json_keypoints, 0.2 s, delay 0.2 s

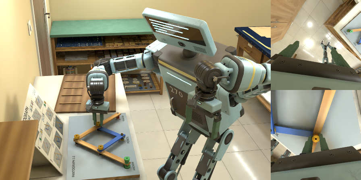R 483 -229 70, 0 0 -100, 67 -74 0, 23. L 452 418 389, 0 0 -100, 0 -100 0, 110. Base. Camera 1245 1063 1067, -54 -70 -47, -79 61 1
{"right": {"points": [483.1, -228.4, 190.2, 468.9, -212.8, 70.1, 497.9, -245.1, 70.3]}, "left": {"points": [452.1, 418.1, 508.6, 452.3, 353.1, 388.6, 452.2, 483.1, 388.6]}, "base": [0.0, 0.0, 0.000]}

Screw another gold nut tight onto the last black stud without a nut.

{"right": {"points": [483.3, -228.0, 190.1, 485.5, -210.5, 70.1, 481.7, -245.7, 70.1]}, "left": {"points": [452.1, 418.1, 508.8, 452.4, 353.1, 388.8, 452.2, 483.1, 388.8]}}
